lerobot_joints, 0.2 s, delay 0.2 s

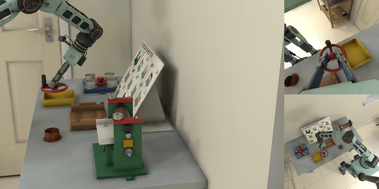R joints -22 60 23 66 9 81 48, 387 395 133, -59 14 -79, 23 97 0, 29. Torso joints 404. Base. Camera 472 -1299 658, 16 93 -33, 99 -17 -1
{"j1.pos": -22.3, "j2.pos": 60.0, "j3.pos": 22.7, "j4.pos": 65.9, "j5.pos": 9.2, "j6.pos": 81.1, "j7.pos": 48.2, "grip.pos": 21, "t1.pos": 404.0, "forward.pos": 0.0, "left.pos": 0.0, "turn_left.pos": 0.0}

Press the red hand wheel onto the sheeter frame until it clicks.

{"j1.pos": -22.4, "j2.pos": 60.0, "j3.pos": 22.7, "j4.pos": 65.8, "j5.pos": 9.1, "j6.pos": 81.2, "j7.pos": 48.3, "grip.pos": 1, "t1.pos": 404.0, "forward.pos": -0.5, "left.pos": -66.7, "turn_left.pos": 0.1}
